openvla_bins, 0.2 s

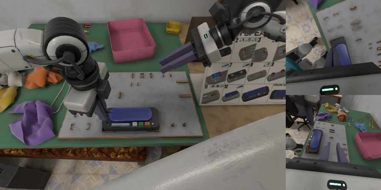R 72 -102 480, -78 33 53, 3 -83 56, 26. L -124 64 438, 0 58 81, 17 -80 58, 2. Base. Head -21 54. Camera 515, 0 -59 -81

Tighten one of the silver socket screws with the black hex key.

128 128 128 128 128 128 52 128 130 131 128 113 107 0 128 128 128 128 128
